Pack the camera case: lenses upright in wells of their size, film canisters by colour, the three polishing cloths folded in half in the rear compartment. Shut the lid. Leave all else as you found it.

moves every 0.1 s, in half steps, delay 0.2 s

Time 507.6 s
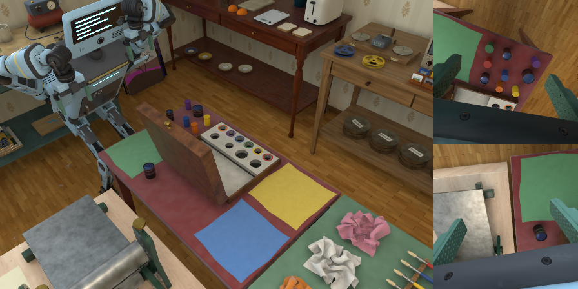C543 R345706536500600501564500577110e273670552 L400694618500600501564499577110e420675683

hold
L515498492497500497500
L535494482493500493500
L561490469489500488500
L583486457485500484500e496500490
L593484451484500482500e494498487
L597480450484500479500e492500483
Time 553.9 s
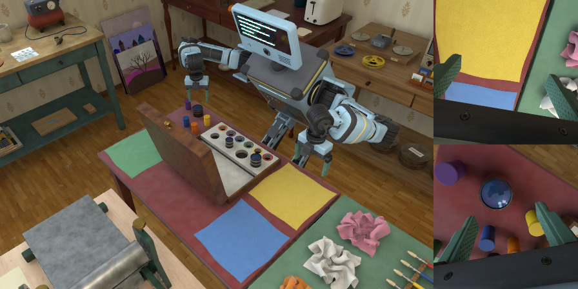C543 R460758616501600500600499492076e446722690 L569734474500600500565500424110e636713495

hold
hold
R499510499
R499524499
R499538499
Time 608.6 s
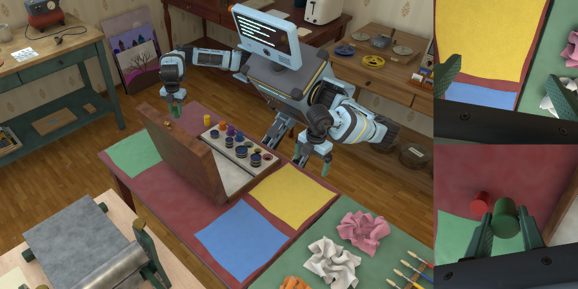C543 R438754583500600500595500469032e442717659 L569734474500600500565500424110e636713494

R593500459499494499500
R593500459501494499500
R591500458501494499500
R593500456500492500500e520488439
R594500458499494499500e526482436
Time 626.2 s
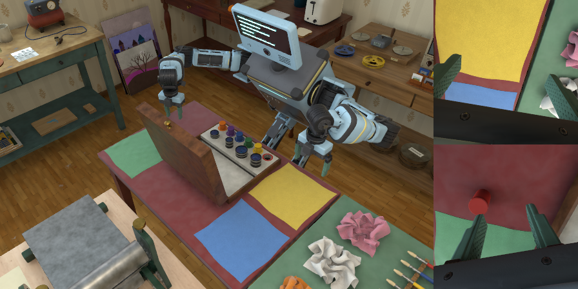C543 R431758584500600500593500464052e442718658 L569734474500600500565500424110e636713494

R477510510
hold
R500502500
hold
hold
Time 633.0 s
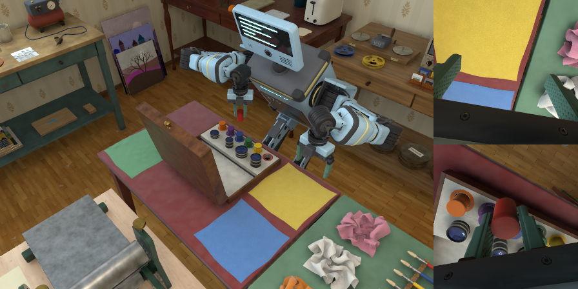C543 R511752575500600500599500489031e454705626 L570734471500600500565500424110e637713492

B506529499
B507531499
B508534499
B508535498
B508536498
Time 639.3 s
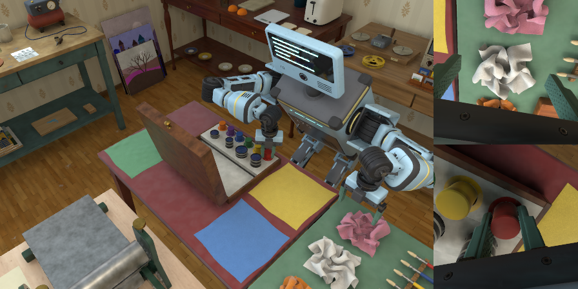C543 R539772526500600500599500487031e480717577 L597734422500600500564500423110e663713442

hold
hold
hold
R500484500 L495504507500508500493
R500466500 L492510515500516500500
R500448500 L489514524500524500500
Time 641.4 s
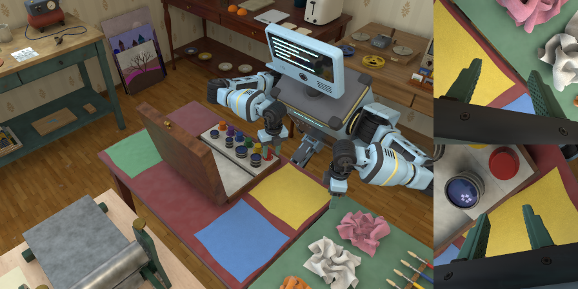C543 R541757512500600500595500531043e487713568 L584749447500600500479500402055e658716440

R501502475500478500500 L484518530501532501500
R504502475500478500500 L483518532501534501497
R504502475500478500500 L483520532500534500500
R503502476499476499500 L483520532500532500500
R501502475497476500500 L483518532500532500500
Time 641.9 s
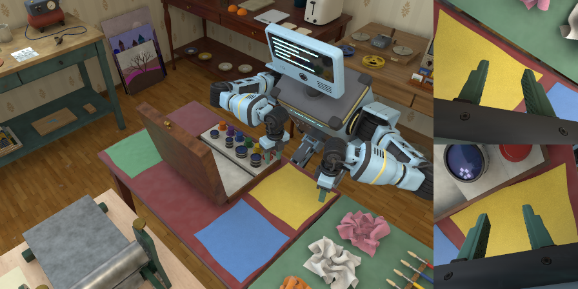C543 R541758505500600501586500551043e490714563 L579754455500600500450500414044e653717439

R503502476499478501500 L486516529500532500500e482500498
R504502480500484500500 L489514524500526500500e486494499
R502502487500490500500 L492510515500516500500e489498499
R500502494500494500500 L494504508500508500500
L498502504
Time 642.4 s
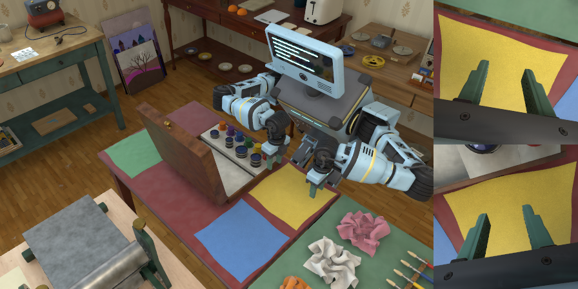C543 R542758499500600500575500566043e493715559 L576758463500600500428500430044e648718438

hold
hold
R500512500 L500512500
R501526501 L497526500
R501538501e496514501 L496540501
R503546503 L496546501
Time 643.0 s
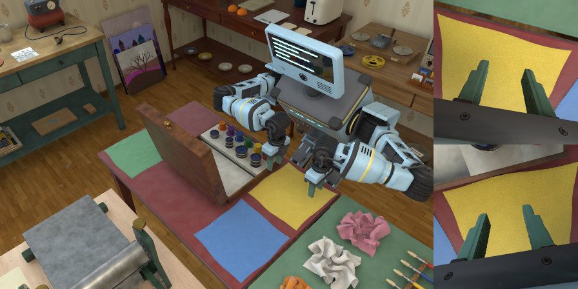C543 R542760499500600500574500568043e493716558 L575759464500600500427500432044e647718438

R501550504499500501500 L496550501
R501552504 L496552501
R501552501 L497552503501500501500
R500548500 L499548501
R500538500 L500538500
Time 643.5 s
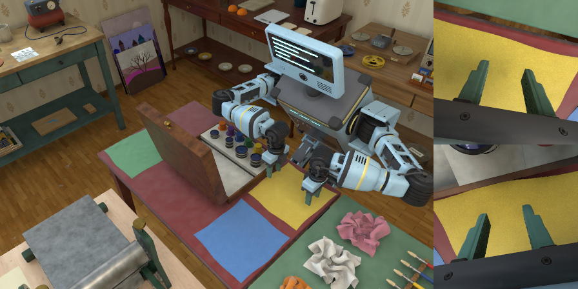C543 R543772500500600499574501568043e492722559 L574772464500600500427500432044e646724437

R500528500 L500526500
L500514500
R500504500
R500500500
hold
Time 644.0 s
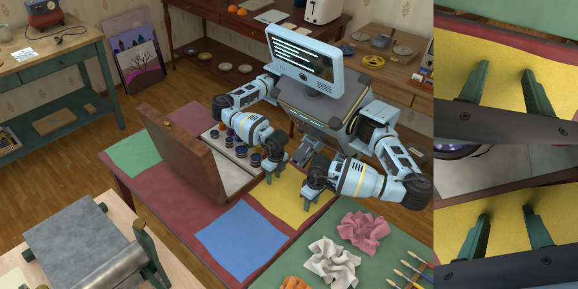C543 R543781500500600499573500568043e491728558 L574781464500600500427500432044e647728437

hold
R500502500 L500502500
R500504500 L500504500
R500504500 L500506500
R500504500 L500508500
R500506500 L500506500
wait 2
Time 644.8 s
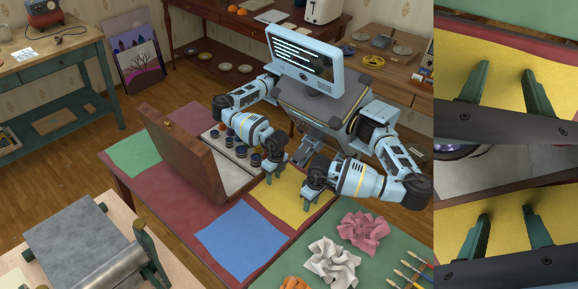C543 R543782500500600499574500568043e491728558 L574781464500600500427500432044e647728437

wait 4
R500504500501498501495 L500506500500498500494
hold
R500506500500500500500
hold
R499506499500500500494 L500506500500502500495
hold
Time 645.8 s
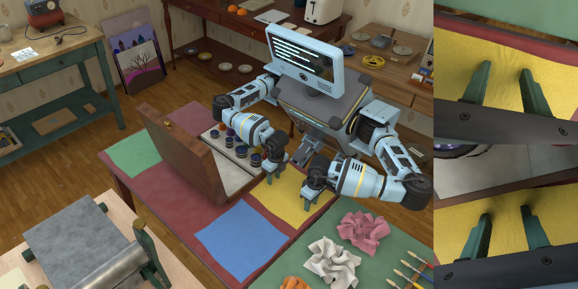C543 R543782500500600500573500568039e491728558 L574781464500600500427500431038e646728437

R499504499499500501495 L499506499500500500494
hold
R499506499500500500494 L499506499500500500494
hold
R499506499500500500495 L500506500500500500495
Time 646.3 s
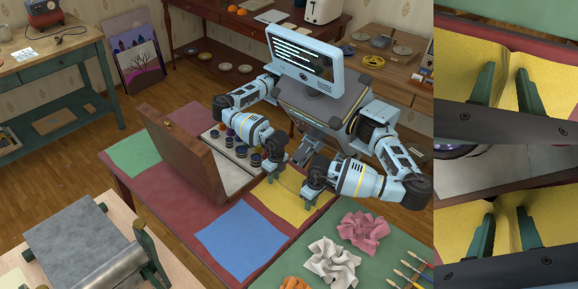C543 R543782500500600500573500568029e491728558 L574781464500600500427500432028e646728437

hold
R499506499499500501494 L500506497501500501494
hold
R497506500500500500495 L500506500500500500496
hold
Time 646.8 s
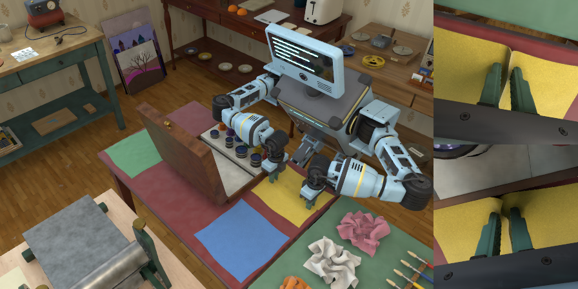C543 R543782500500600500573500568014e491728558 L574781464500600500427500432013e647728437

R499504499500500500497 L500506500500500500497
R499506499
hold
hold
L500508500
hold
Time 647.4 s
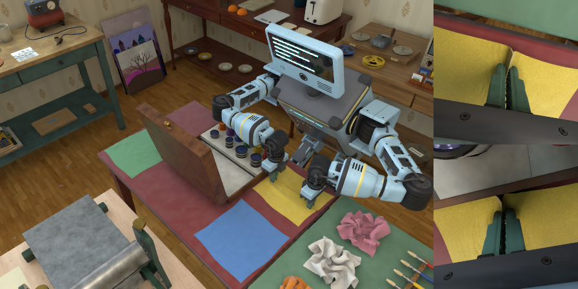C543 R543782500500600499573500568003e491728558 L574781464499600500427499432004e647728437

L500506500
hold
hold
R497504500
hold
R499506499
hold
L501508499
hold
L500506500
hold
hold
hold
hold
L500508500
hold
hold
L501506499
hold
hold
hold
L500508500
hold
hold
L500506500
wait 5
L500508500
hold
hold
L500506500
hold
hold
hold
hold
L500508500
hold
hold
L500506500
hold
hold
hold
hold
L500508500
hold
hold
hold
R497492500 L501494499
R499478501 L501480499
R500460500 L500460500500500500495
R501448501 L500448500
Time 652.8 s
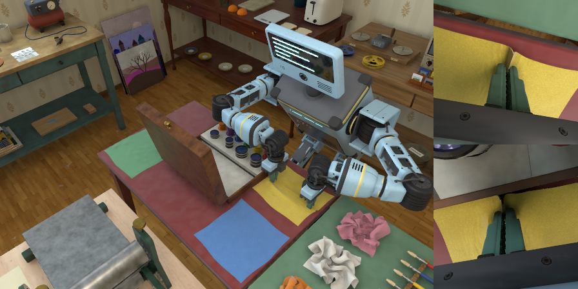C543 R543781500500600500573500568003e491728558 L574781464500600500427500432003e647728437

R501444501 L500446500
R500444500 L500446500
R500446500 L500446500e496472501
R500446500 L500444500e494470505
R500444500 L500444500e496472504
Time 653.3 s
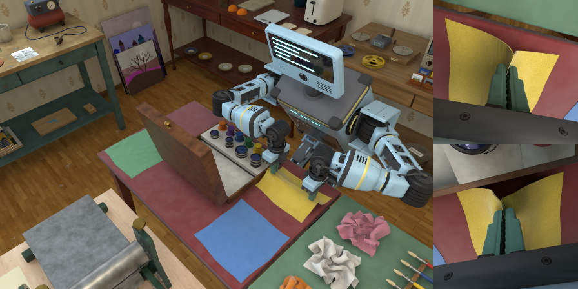C543 R543769500500600499573501568003e492721558 L574769464499600500427500432002e646724437

R500446500e508468500 L501448499
R500444500e510462502 L501446499
R501446501e511464501 L500446500
R500448503e511462503 L500446500
R500446500e514448509 L500446500499502499500
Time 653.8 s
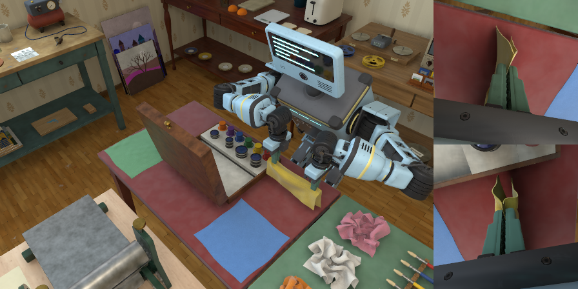C543 R543752500500600499573501568003e494712559 L574752464499600500427500432002e645716438

R500456500e512458508 L500458500
R500470500 L500472500
R500486500
L501496499
hold
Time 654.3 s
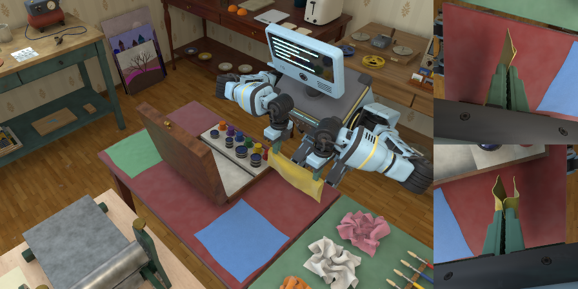C543 R543740500500600500573500568003e497702560 L574740464500600500427500432002e643711439

L500500500
hold
hold
hold
hold
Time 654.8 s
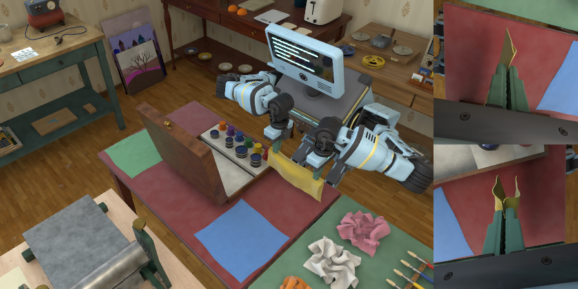C543 R543740500500600500573500568003e497702560 L574740464500600500427500432002e643710439

hold
hold
hold
hold
hold
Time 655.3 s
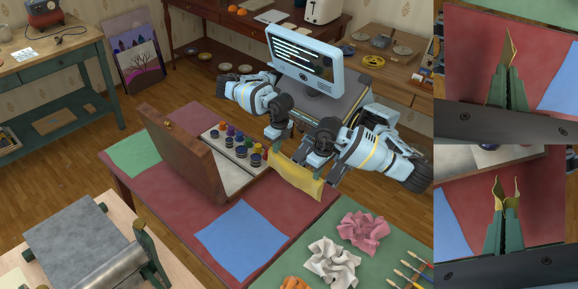C543 R543740500500600500573500568003e497702560 L574740464500600500427500432002e643710439

hold
hold
hold
hold
hold
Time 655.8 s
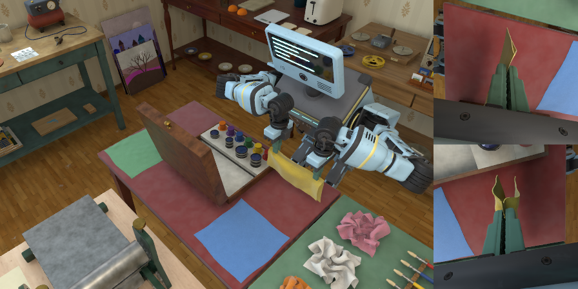C543 R543740500500600500573500568003e497702560 L574740464500600500427500432002e643710439

hold
R493494507 L493494507
R485488516501498499500 L487488515
R478482526 L479482524500498500500
R472482531 L473480530
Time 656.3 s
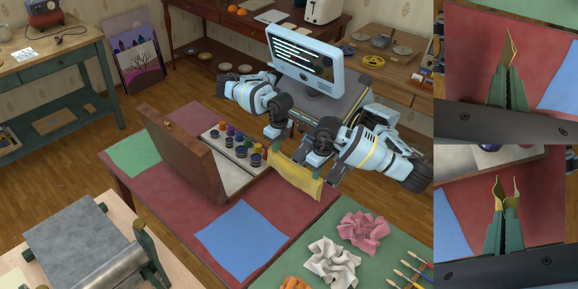C543 R543739500500600500573500568003e497702561 L573739465500600500427500432002e642710439

R470486535 L469486534
R468492537 L468492537
R468496537 L470496538
R468500537e475500538 L470500538
R467500538 L470500538
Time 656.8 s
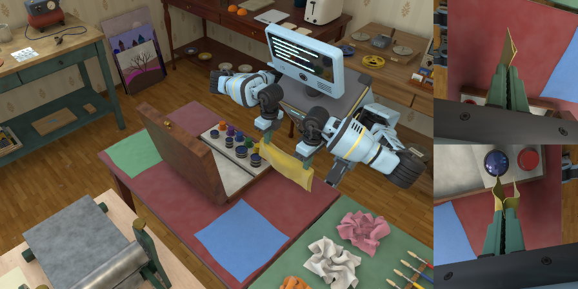C543 R534735510500600500573500569003e490702569 L565735474500600500427500431002e632706441

R468500540 L470500538
R468500540e478494547 L468500540e462484515
R467500538e483482553 L468500540e461484517
R467500538e483488550 L468500540e459488518
R470502538 L470500538e459490518
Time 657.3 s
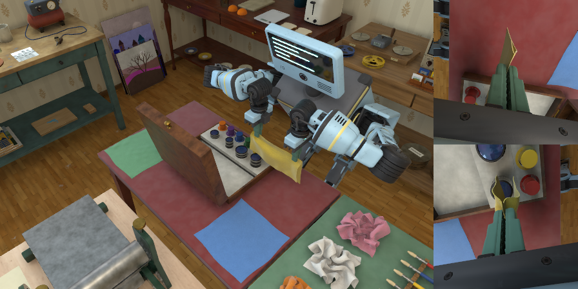C543 R525735520500600500573500569003e484702580 L557735485500600500427500431002e621703444

R468500537 L468500537501500499500e461488519
R467498538 L470500538
R468500540 L470500538
R468502540 L468500540
R468500537501500501500 L468500540
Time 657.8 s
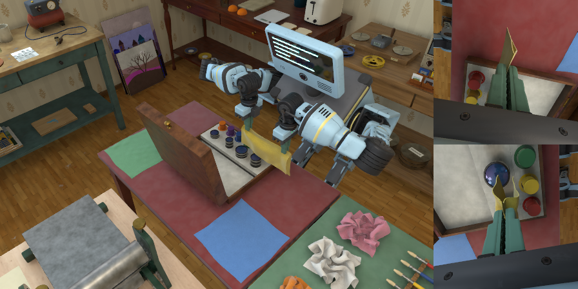C543 R517735529500600500573500569003e479702593 L549735494501600500427501431002e609699450

R468500537 L470500538
R468500537 L470500538
R467500538 L470500538
R468500540e493508549 L468500540e467490530
R470500538e496506549 L468500540e469488531
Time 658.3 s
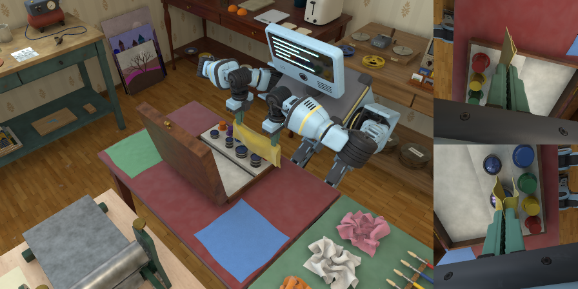C543 R508735541500600500573500569003e476706605 L540735506501600500427500431002e598698457

R468500537 L470500538
R467502532 L470502535
R468506524 L469504525
R468510515 L468510515
R469516504 L469516504
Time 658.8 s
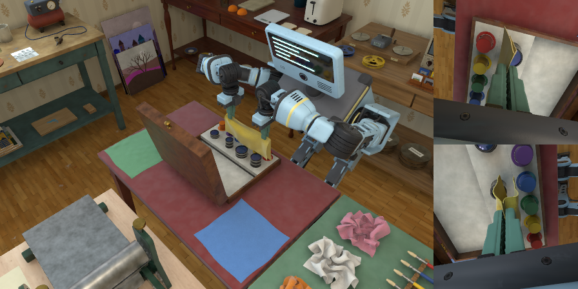C543 R499736550500600500573500569003e475709617 L531736516501600500427500431002e589696465

R469522493 L471520494
R470524482e500500500 L471524483
R472526475e501492499 L472528475
R472528472e499500490 L472528472
R470528473e496510487 L470528473
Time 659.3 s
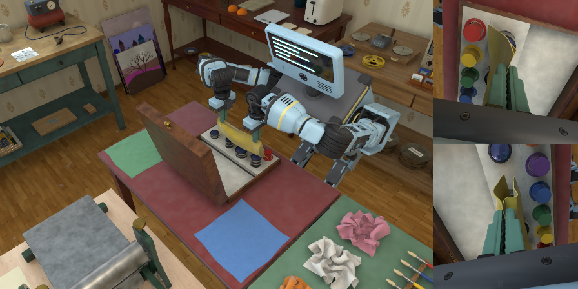C543 R491741549500600501573499569003e474712620 L523741515501600500427500431002e583699469

R470530473e495514486 L470530473
R472530475e497510484 L470532473
R473532473 L472532475
R474534475 L474534475
R474534478 L476536476
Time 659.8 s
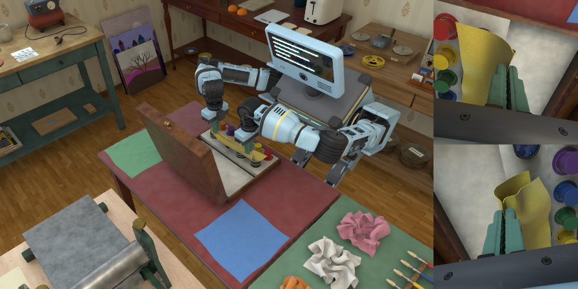C543 R483749542500600501573499569003e473713616 L515749508501600500427500431002e581704468

R476534479 L477536478501500501500e492518500
R481528482 L481528482e497508500
R488520487 L486518488e494508503
L493508495
L499502499
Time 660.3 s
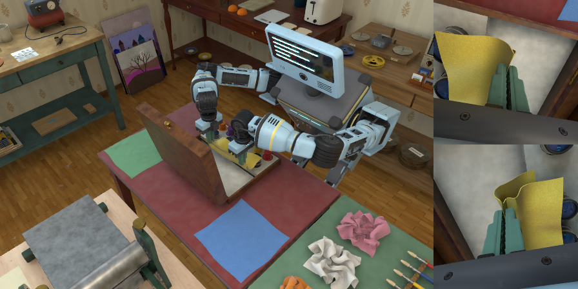C543 R477758536500600501573499569003e472717612 L509758502500600500427500431002e579709468

R500498500
hold
hold
R497504497 L497504497
R493510495 L492508494
R489514491 L489514491
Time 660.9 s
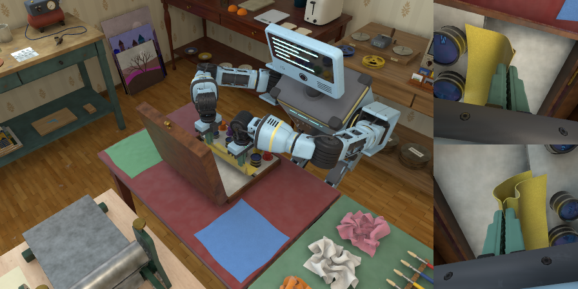C543 R476758536500600501573500569003e472718612 L508758501500600500427500431002e578710468

R486516488 L488516489
R485516487497502500500 L486518488
R486516488 L485518487
R486518488 L485518487
R486518488 L486516488
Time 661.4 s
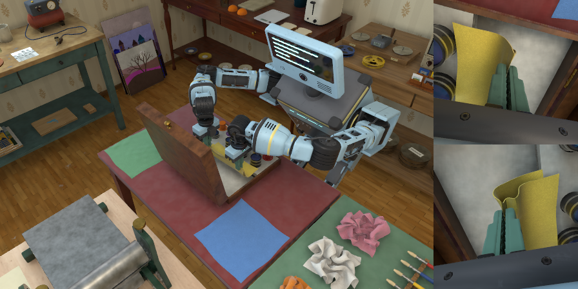C543 R474762533500600500573500568003e472720610 L506762499500600500427500432002e577713469

R485516487 L486518488
R485516487 L486518488
R485518487 L485518487
R486518488 L486518488
R486516488 L488518487
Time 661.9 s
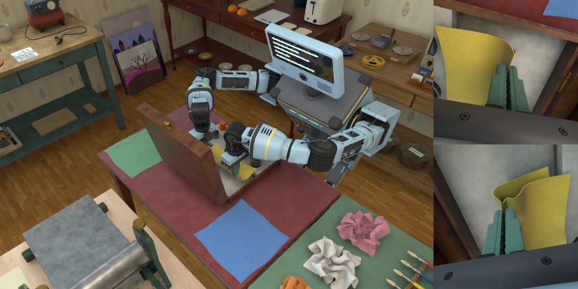C543 R470767530500600500573500568003e472722607 L502767495500600500427500432002e575716470

R488516487 L488516487
R486518488 L486516488
R486518488e502498490 L485518487
R485518487e502500490 L485518487
R487516485 L486516488
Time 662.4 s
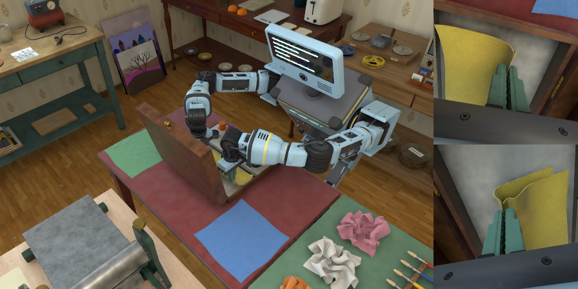C543 R466771526500600500573500568003e472724604 L498771492500600500427500432002e573719472

R486518488 L486520488
R486514488 L486516488
R489514491 L491514490
R492510494 L493508493
L496504496
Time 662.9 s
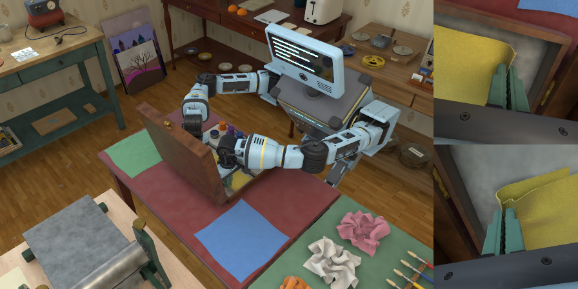C543 R463776523500600500573500568003e472725600 L495776489500600500427500432002e570723475

hold
R500500500
hold
R500500500500500500523 L500500500500500500524
hold
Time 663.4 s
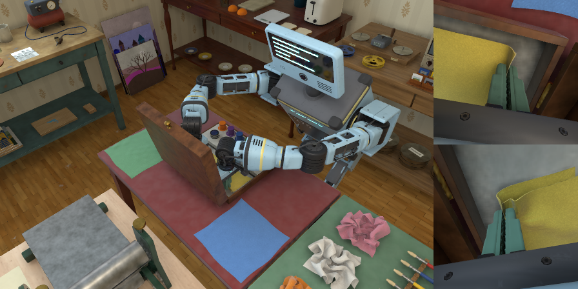C543 R461777522500600500573500568003e472726599 L493777488500600500427500432002e570724476

hold
hold
hold
hold
R499488499 L499490499
R499476499 L497476500
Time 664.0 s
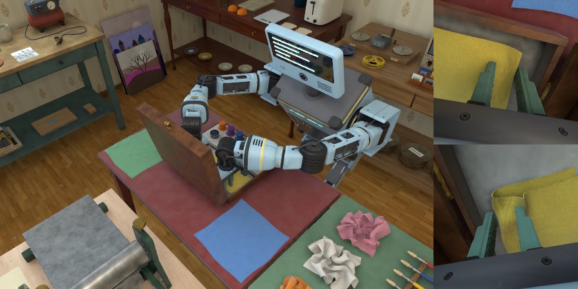C543 R461777522500600500573500568026e472726599 L493777488500600500427500432026e570724476

R499464499 L497464500499502499500
R500456500501500501518 L500456500499502499518e499470511
R506454503 L503454503
R512456508 L508456509
R515460513 L515458513
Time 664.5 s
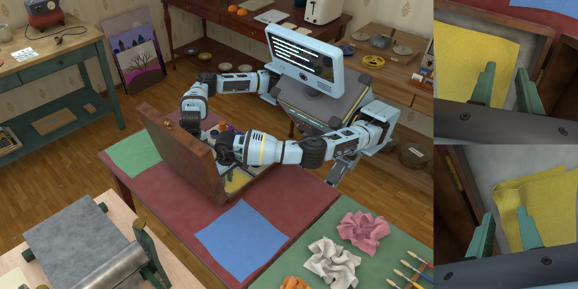C543 R461769522500600500573500568037e473723598 L493769487500600500427500432034e569719478

R518460516 L518458516
R520460519 L520460517
R519460518e502478517 L519462518
R515470513e502482514 L516468515
R509480510e501488504 L511478509500500500500
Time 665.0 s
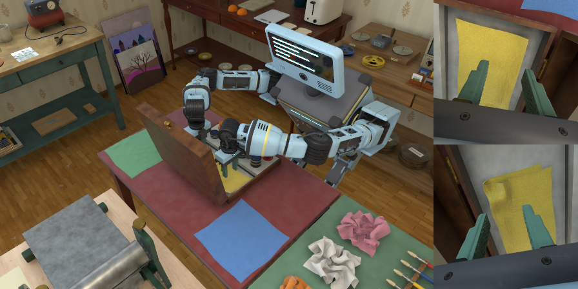C543 R465759525499600500573501568044e473718601 L497759491500600500427500432044e572713476

R505492506 L504490504
hold
hold
hold
R512500486 L512502486
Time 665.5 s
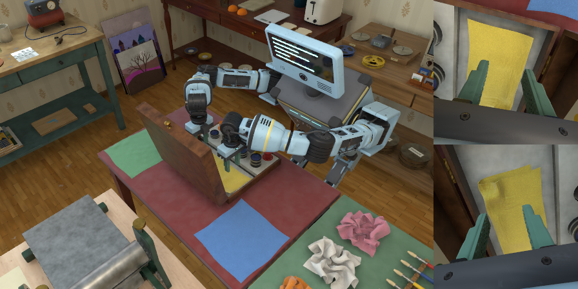C543 R468754528500600500573500568044e473716603 L499754493500600500427500432044e573710475

R524500473 L525502474
R537502458 L537502458e538492455
R546502450 L546504450
R549502447 L549504447
R549504447 L549504447500500500500
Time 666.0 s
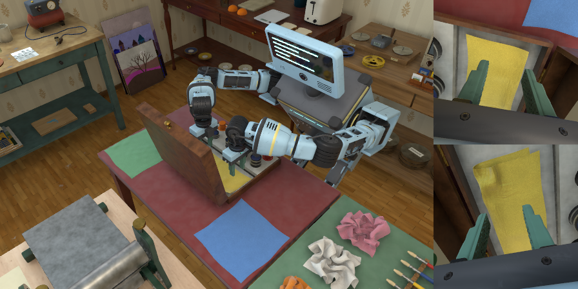C543 R472754522500600500573500568044e474715598 L504754488500600500427500432044e578710469

R549504444e518492448 L549502447
R549502444e520490447 L549502447e554498459
R549502447e522492447 L551502446
R549502447499498499500 L549502447
R551504446 L549506447500500500500
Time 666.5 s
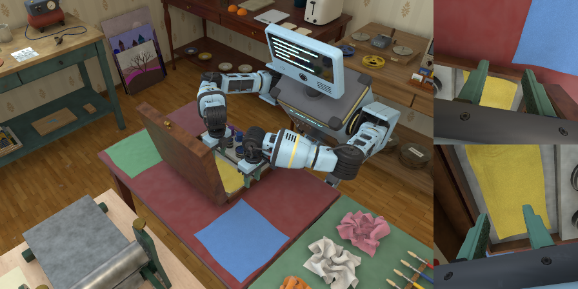C543 R487755506499600500573500568044e478714584 L519755472500600500427500432044e592710456

R549502447 L549504447
R549502447 L549502447
R549504447 L548504449e554504476
R546508447 L545508448e553504479
R542512448 L542512448e548508481
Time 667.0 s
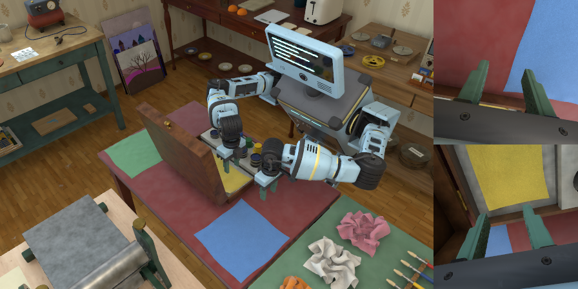C543 R501755492500600500573500569044e486713569 L532756458500600500427500432044e607712446

R538522449 L535522446
R532534449 L528534448
R527540449 L521542449500498500500
R524542452e540518458 L517544450
R517536463500500500500e534510469 L512536460
